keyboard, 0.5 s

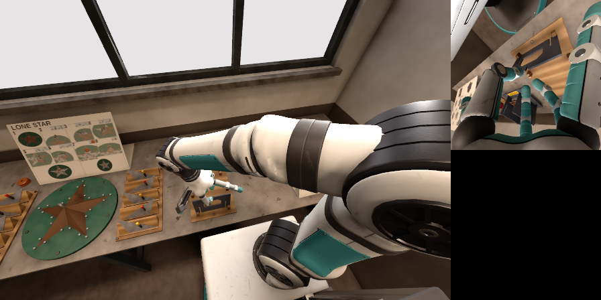R -59 571 282, 27 96 6, -23 0 97, 26, tips 0 -21 147, 111 -36 131, 12 17 147, -12 17 146, -112 -37 129. Base. Camera 750, 0 76 65, 100 0 0

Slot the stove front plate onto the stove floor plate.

> d3 f34 x9 thumb 0 6 -2 index 1 1 -1 middle -2 -4 -1 ring 2 -3 -2 little 0 1 0
